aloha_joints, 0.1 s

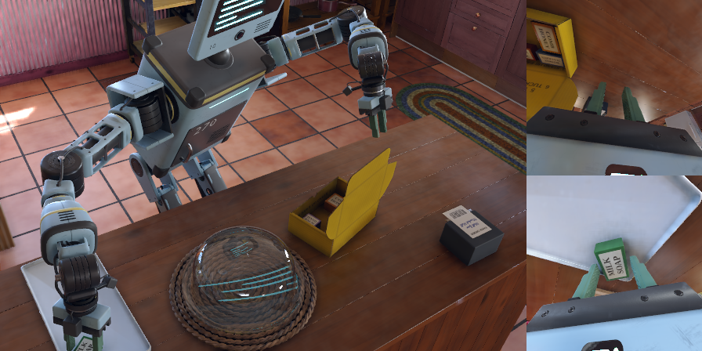R joints 128 77 -106 57 87 -77 45, 461 -748 39, 9 -19 -98, 91 42 0, 55. L joints 152 48 -111 104 96 -77 52, 559 256 192, 34 0 -94, 2 100 1, 30. Torso joints 395. Base. Camera 1181 -1027 1104, -50 60 -63, 74 67 5
[2.647, 0.834, -1.941, 1.812, 1.684, -1.351, 0.916, 0.27, 2.235, 1.350, -1.855, 0.991, 1.515, -1.351, 0.788, 0.50, 0.395, 0.000, 0.000, 0.000]

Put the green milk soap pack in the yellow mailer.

[2.646, 0.834, -1.941, 1.812, 1.684, -1.350, 0.915, 0.27, 2.199, 1.345, -1.855, 0.980, 1.533, -1.312, 0.787, 0.50, 0.395, 0.000, 0.000, 0.000]
